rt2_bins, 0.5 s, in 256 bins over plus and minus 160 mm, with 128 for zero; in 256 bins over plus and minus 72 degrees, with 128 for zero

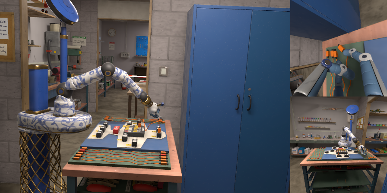R 610 436 79, 33 67 -66, -29 -59 -75, 33, tips 0 28 102, 20 11 147, -20 12 147. Base. Camera 1235 -1592 555, -34 93 -15, 93 35 4

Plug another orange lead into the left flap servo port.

0 128 132 120 129 128 127 196 128 128 128 128 128 128 128 128 128 128 128 128
